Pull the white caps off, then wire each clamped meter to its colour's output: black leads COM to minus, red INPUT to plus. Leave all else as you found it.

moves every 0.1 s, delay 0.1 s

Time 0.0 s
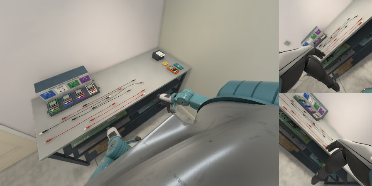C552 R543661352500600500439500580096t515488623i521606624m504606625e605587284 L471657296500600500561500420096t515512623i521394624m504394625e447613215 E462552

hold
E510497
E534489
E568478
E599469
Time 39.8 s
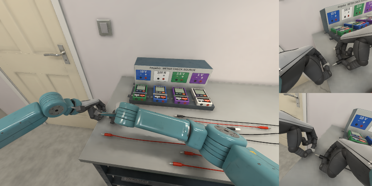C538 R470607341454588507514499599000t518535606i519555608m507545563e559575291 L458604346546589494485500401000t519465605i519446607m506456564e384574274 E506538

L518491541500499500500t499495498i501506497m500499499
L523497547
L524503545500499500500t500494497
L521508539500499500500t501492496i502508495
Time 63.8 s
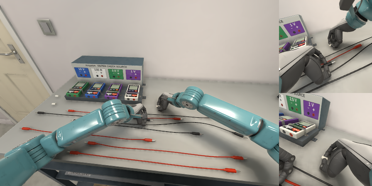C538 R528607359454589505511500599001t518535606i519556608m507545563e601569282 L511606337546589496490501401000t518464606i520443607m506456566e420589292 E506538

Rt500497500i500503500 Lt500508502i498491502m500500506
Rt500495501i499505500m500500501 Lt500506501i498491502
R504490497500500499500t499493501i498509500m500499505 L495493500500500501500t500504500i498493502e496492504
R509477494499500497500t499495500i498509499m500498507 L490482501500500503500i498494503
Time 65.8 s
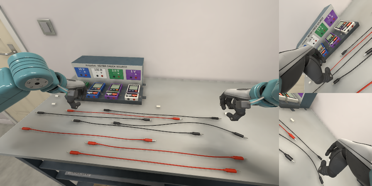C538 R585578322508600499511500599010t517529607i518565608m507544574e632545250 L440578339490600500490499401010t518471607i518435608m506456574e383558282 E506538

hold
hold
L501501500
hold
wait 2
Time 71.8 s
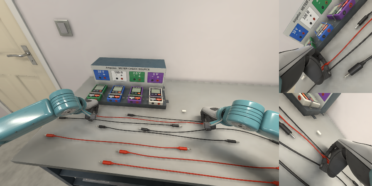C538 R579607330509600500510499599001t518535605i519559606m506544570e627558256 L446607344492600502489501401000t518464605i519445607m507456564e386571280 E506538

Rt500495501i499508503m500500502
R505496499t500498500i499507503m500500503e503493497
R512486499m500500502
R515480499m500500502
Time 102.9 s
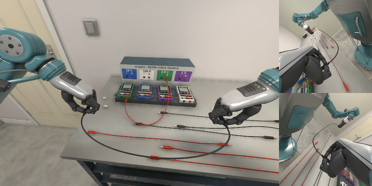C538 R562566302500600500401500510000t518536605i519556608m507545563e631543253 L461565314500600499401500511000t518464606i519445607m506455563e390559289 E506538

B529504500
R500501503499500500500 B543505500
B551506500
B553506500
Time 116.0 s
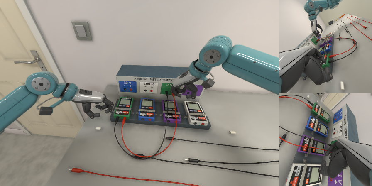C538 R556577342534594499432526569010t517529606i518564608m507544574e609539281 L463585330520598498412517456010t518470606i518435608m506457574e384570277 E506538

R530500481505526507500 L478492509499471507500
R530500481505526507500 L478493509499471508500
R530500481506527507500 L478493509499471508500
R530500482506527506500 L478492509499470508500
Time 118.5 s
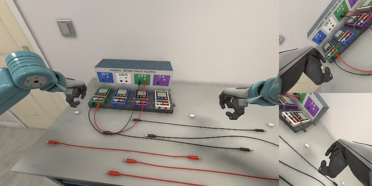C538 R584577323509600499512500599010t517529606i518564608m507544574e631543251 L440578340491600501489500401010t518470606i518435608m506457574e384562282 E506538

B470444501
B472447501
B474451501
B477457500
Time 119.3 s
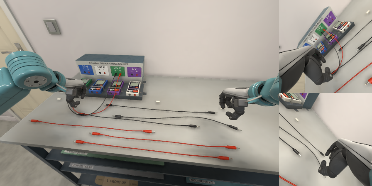C538 R584577323509600499512500599010t517529606i518564608m507544574e631543251 L440577340491600501489500401010t518470606i518435608m506457574e384562282 E506538

hold
hold
hold
hold
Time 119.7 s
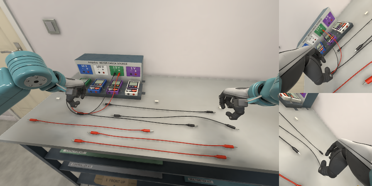C538 R584577323509600499512500599010t517529606i518564608m507544574e631543251 L440578340491600501489500401010t518470606i518435608m506457574e384562282 E506538

hold
hold
R483521505
R466541509
R460547510
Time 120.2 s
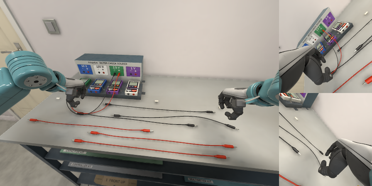C538 R580583324509600499512500599010t517529606i518564608m507544574e628546257 L440577340491600501489500401010t518470606i518435608m506457574e384562282 E506538

R466539509
R477528506
R486518503
R493508501
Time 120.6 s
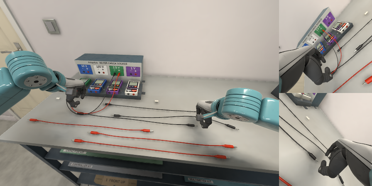C538 R567598328509600499512500599010t517529606i518564608m507544574e623553266 L440577340491600501489500401010t518470606i518435608m506457574e384562282 E506538

hold
hold
hold
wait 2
R500500501
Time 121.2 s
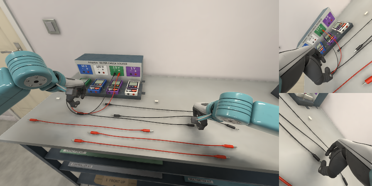C538 R566599328509600499512500599010t517529606i518564608m507544574e622554266 L440578340491600501489500401010t518470606i518435608m506457574e384562282 E506538

hold
R500500501
hold
hold
R492509500
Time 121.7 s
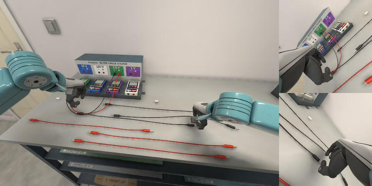C538 R566599328509600499512500599010t517529606i518564608m507544574e622554266 L440577340491600501489500401010t518470606i518435608m506457574e384562282 E506538

R484518501e490507511
R485519501
R491515501t500503500i500497500
R497509500t501505500i501495500
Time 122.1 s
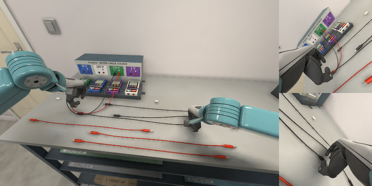C538 R561605329509600499512500599010t517529606i518564608m507544574e619557270 L440578340491600501489500401010t518470606i518435608m506457574e384562282 E506538

R499504500
R500501500t500503500i501495500
R500501500t500502500i500496500
R500501500i500495500
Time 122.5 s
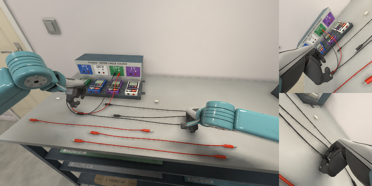C538 R561607329509600499512500599002t518534606i519559608m507544574e619557270 L440578340491600501489500401010t518470606i518435608m506457574e384562282 E506538

Rt500498500i500499500
R500502500t500503497i501495497m500500499
Rt501509494i502491494m500500497
Rt502514492i503488492
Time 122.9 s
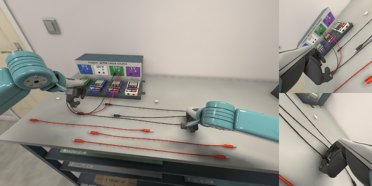C538 R561607329509600499512500599001t518534605i519556607m507544573e619558270 L440578340491600501489500401010t518470606i518435608m506457574e384562282 E506538

Rt501512494i502489494m500500497
Rt501513494i502487493m500500497
Rm500500497
Ri501487493m500500497
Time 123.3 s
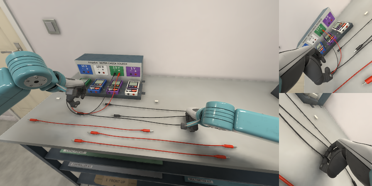C538 R561607329509600499512500599000t518536605i521556607m507544569e619558270 L440578340491600501489500401010t518470606i518435608m506457574e384562282 E506538

Ri500487492m500500497
hold
Rm500500497
hold
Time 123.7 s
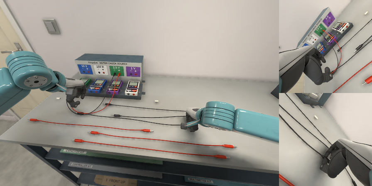C538 R561607329509600499512500599000t517536605i519556608m507544565e619558270 L440578340491600501489500401010t518470606i518435608m506457574e384562282 E506538

hold
R509492499m500501498 L503503502
R519483498 L507507503
R531482497 L512512505500501500500
R541488495 L515516507500502500500
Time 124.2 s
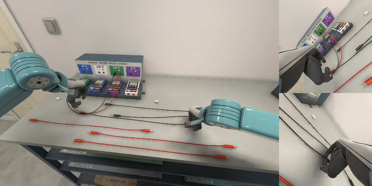C538 R566603328509600499512500599000t517536605i519556608m507545563e623554264 L442580340491600501489500401010t518470606i518435608m506457574e386563284 E506538

R549494495 L518519509500502500500
R551498495 L519520509
R541499495 L515516506500501500500
R527499497 L510511504
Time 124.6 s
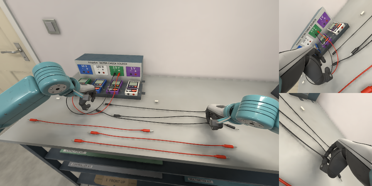C538 R586600326509600499512500599000t517536605i519556608m507545563e632551249 L449587344491600501487500401010t518470606i518435608m506457574e391568287 E506538

R512500499 L505505502
R504501500
hold
R500500500
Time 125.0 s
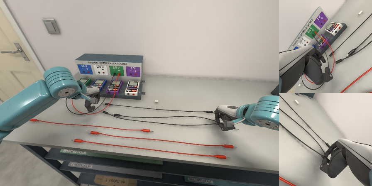C538 R591600325509600499512500599000t517536605i519556608m507545563e633550246 L451589345491600501486500401010t518470606i518435608m506457574e392569287 E506538

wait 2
L499500501
hold
Rt503512495i503486491
hold
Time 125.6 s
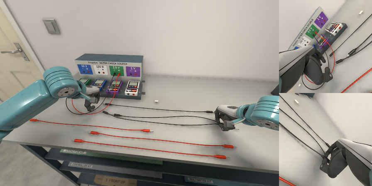C538 R591600325509600499512500599000t517536605i519556608m507545563e633550246 L451589345491600501486500401010t518470606i518435608m506457574e392569287 E506538

hold
hold
hold
hold
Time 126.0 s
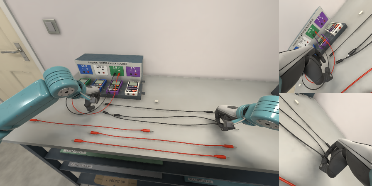C538 R591600325509600499512500599000t519535606i519555608m507545563e633550246 L451589345491600501486500401010t518470606i518435608m506457574e392569287 E506538

hold
L501502502500502500500
L506514508500513500500
L511525514500523500500
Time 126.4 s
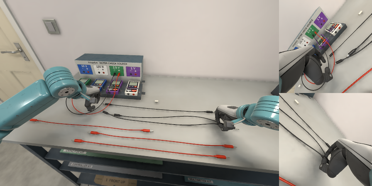C538 R591600325509600499512500599000t519535606i519555608m507545563e633550246 L452591346491600502479500402010t518470606i518435608m506457574e392569287 E506538

L511524514501522500500
L508516510501516500500
L504508505
hold
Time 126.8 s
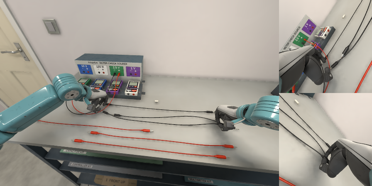C538 R591600325509600499512500599000t519535606i519555608m507545563e633550246 L455599351491600504457500410010t518470606i518435608m506457574e392572286 E506538

Rt501513493
L500500500500500500500
hold
L501501499
L508509496
L514517493
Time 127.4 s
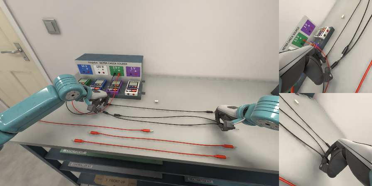C538 R591600325509600499512500599000t519535606i519555608m507545563e633550246 L457600350492600504457500410010t518470606i518435608m506457574e393573286 E506538

L513518494500499500500
L508515496t500497500i500503500
L503509498t500495500i500505500
hold
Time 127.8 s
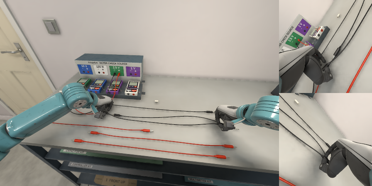C538 R591600325509600499512500599000t519535606i519555608m507545563e633550246 L460607348491600504457500410006t518468606i518437608m506457574e395576285 E506538

L500502500i501505500
Li501505500
Lt500499500i501505500
L500502500t500502500i500501500
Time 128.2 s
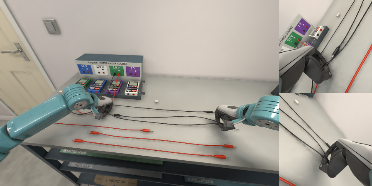C538 R591600325509600499512500599000t519535606i519555608m507545563e633550246 L460607348492600504457500410001t518466607i519443608m506457574e395576285 E506538

Lt501496497i501505497m500500499
Lt501489494i502510494m500500497
Lt502485492i503514492
Li502513493m500500497
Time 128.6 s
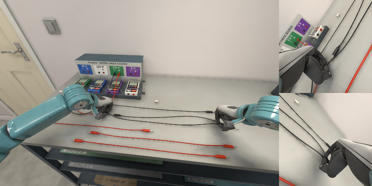C538 R591600325509600499512500599000t519535606i519555608m507545563e633550246 L460607348492600504457500410000t518465605i520444607m506457572e395576285 E506538

Lm500500497
Lt501486493m500500497
Li503514492m500500497
Lm500500497
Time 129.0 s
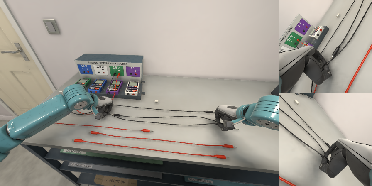C538 R591600325509600499512500599000t519535606i519555608m507545563e633550246 L460607348492600504457500410000t518464605i519444607m506457568e395576285 E506538

R500498500t500513494 L499498500
R499487500e500492502 L500483500m500500497
R498474500 L501465500
R497469499500498500500 L502457498500501500500
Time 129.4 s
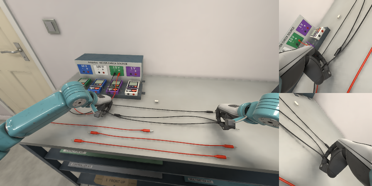C538 R590593325509600499512500599000t518535606i519555608m507545563e633548247 L461597348492600504457500410000t518464606i519444608m506457565e395574287 E506538

R496470498499495500500 L502458496499503500500t502485492i503514491m500499498e501480511
R493474496499490500500 L501464493499508499500
R489477493499485501500 L500470489499512499500
R485482488499479501500 L499478483499517499500
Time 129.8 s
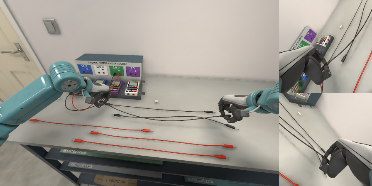C538 R587584323509600499498501600000t518535606i519555608m507545563e633544246 L461585345493600504448500415000t518464606i519444608m506456563e394567290 E506538

R483484486499473501500 L498483480498521499500
R481486485499470502500 L498486477498524499500
R481487485499469502500 L498487477498525499500
R481487484499469502500 L498487477498525499500
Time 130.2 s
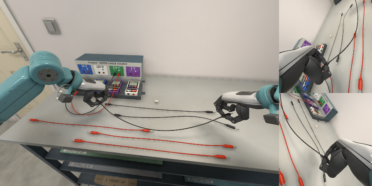C538 R579578317507600501458502591000t518535606i519555608m507545563e634543242 L460578336495600504423499436000t518464606i519444608m506456563e389564287 E506538

R480487484498469502500 L498487477498524499500
R480487484498469502500 L497487477498524499500
R481487485499468501500 L497488477497525499500
R481488485499468501500 L498487477497525499500
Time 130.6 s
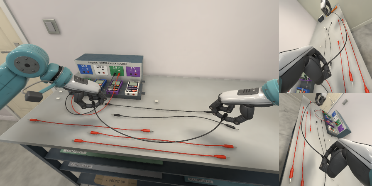C538 R571572311504600502422502563000t518535606i519555608m507545563e634542244 L459572326498600503405499468000t518464606i519444608m506456563e387562285 E506538

R481488485498469502500 L498487477498525500500
R481488485498470502500e493498519 L498488478498524500500
R482489486499472501500e493495518 L498489479498522499500
R487492490499479501500e494497515 L499492484498516499500
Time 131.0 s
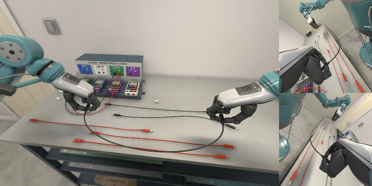C538 R563567304501600501403501523000t518535606i519555608m507545563e631541251 L458567316499600501400499502000t518464606i519444608m506456563e388560287 E506538

R492494494499487501500 L500495490499510500500
R496498497499494500500 L500498496499505500500
hold
hold
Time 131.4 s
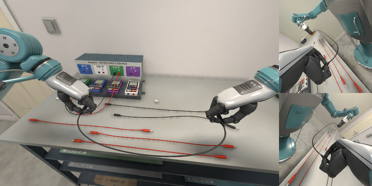C538 R560565302501600500401501511000t518535606i519555608m507545563e630541254 L458565314500600500401500512000t518464606i519444608m506456563e389560288 E506538

L500500500
B500501500
B502505500
L500500500 B506512500
B510521500
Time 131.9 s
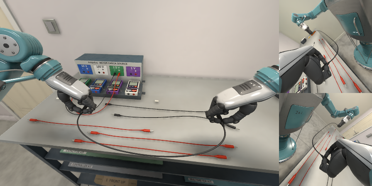C538 R560565302500600500401500511000t518535606i519555608m507545563e629541255 L458565314500600500401500512000t518464606i519444608m506456563e387560289 E506538

B514530500
B517538500
Rt500512494i503486490 B520545500
B523551500
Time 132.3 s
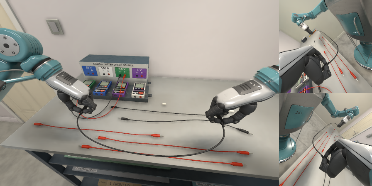C538 R560565302500600500401500511000t518535606i519555608m507545563e627541256 L458565314500600500401500512000t518464606i519444608m506456563e386560289 E506538

B526555500
B527558500
B528561500
B528562500
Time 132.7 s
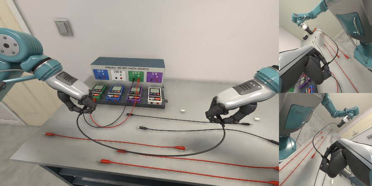C538 R560565302501600500401500512000t518535606i519555608m507545563e627541256 L458565314500600500401500512000t518464606i519444608m506456563e385560290 E506538

B528561500
B527559500
B525556500
B523552500
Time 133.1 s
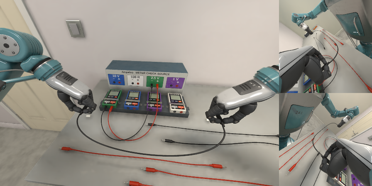C538 R560565302501600500401501512000t518535606i519555608m507545563e627541256 L458565314500600500401500512000t518464606i519444608m506456563e386560289 E506538

B521547500
B519541500
B516533501
B512525501
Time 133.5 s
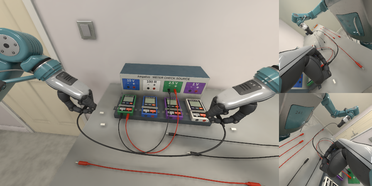C538 R560565302501600500401501512000t518535606i519555608m507545563e630541254 L458566313500600499401500512000t518464606i519444608m506456563e389560287 E506538

B507517500
B503508499
hold
hold
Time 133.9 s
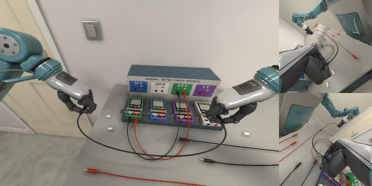C538 R560565302501600500401501511000t518535606i519555608m507545563e630541254 L458566314500600500401500512000t518464606i519444608m506456563e389560288 E506538

hold
hold
hold
hold
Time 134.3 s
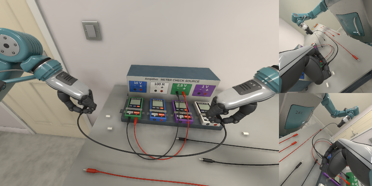C538 R560565302501600500401501512000t518535606i519555608m507545563e630541254 L458566314500600500401500512000t518464606i519444608m506456563e389560288 E506538

R479512505 L518507514501501500500
R458525511500499500500 L535513528502502500500
R449532514499498500500 L543517535502502500500
R449530514 L542516535503501500500
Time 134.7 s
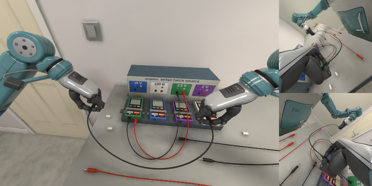C538 R549572305501600500401501510000t518535606i519555608m507545563e624544264 L467569321500600501401500513000t518464606i519444608m506456563e399563296 E506538

R451528512500499501500e473510534 L541515536503501499500
R455528512e472509530 L539514540503501499500
R460527513e473511526 L536514544
R464525512500500501500e474512522 L532512545
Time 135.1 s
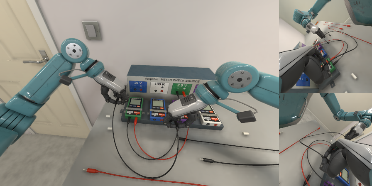C538 R530584311501600499400501509000t518535606i519555608m507545563e613549278 L484575337500600503401500515000t518464606i519444608m506456563e416563305 E506538

R471524511e478511517 L526513541
R479522511 L520514536
R487519511 L514514527
R493516510 L508513519
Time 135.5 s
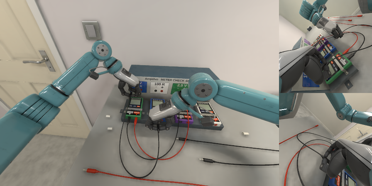C538 R518593316500600499400500509000t518535606i519555608m507545563e605553284 L495581353500600503401500515000t518464606i519444608m506456563e430560309 E506538

R498511506 L503510511
R500506504 L501507506
hold
R500501501
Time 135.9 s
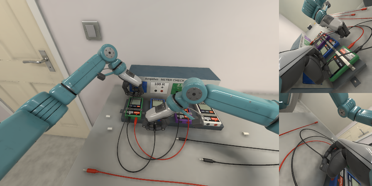C538 R517598318500600499400500509000t518535606i519555608m507545563e604555284 L496585357501600504401500515000t518464606i519444608m506456563e432560309 E506538

hold
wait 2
L500500500500501500500
R500500499
hold
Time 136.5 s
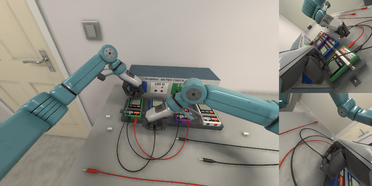C538 R517598318500600499400500509000t518535606i519555608m507545563e604555284 L496585357501600504401500516000t518464606i519444608m506456563e432560309 E506538

hold
hold
R501500501 L501500501
R501500503499501500500 L501500503499499500500
R501500505499502500500 L501500504
